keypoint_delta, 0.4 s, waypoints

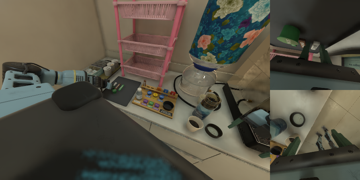R 444 387 128, 0 100 0, 30 0 -95, 100. L -207 528 613, 28 71 64, -91 -2 41, 30. Base. Head 39 43. Camera 549, 0 68 73, 100 0 0

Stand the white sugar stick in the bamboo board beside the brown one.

R500500500500500500500500500 L499499500506500496494500502 B500500500
